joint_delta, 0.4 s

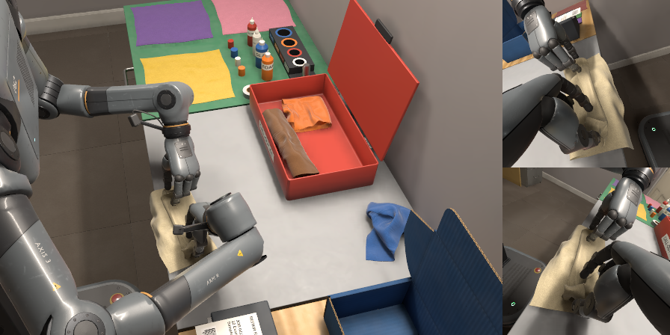R joints 18 59 -41 98 -85 68 119, 382 -155 33, -24 -3 -97, 6 100 -5, 21, tips 17 21 123, 26 72 125, 6 44 75, -13 40 67. L joints 2 14 -20 104 -132 87 136, 362 3 27, -24 -1 -97, -26 96 5, 20, tips 17 -21 124, 26 -71 125, 6 -44 75, -13 -40 66. Torso joints 691. Base. Camera 300 -844 971, 20 67 -72, 96 -28 1

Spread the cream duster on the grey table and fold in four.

R498500500501499497499494t500505500i500496500m500500500r500500500 L500500500499499499499491t500493500i499506500m500500500r500500499 B500500500
